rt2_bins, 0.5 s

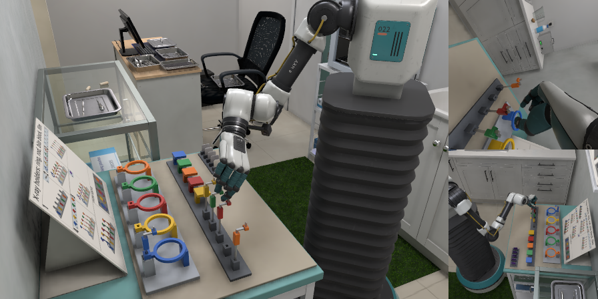R 516 -335 167, 36 -39 -85, 77 63 4, 12, tips 15 28 125, 15 66 125, 7 43 74, -10 40 66, -21 40 60. Base. Camera 1221 -101 686, -84 -27 -48, -30 95 -1

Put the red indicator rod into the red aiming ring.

0 129 127 98 126 126 127 225 128 128 128 128 128 128 128 128 128 128 128 128 128 128 128 128 128 128
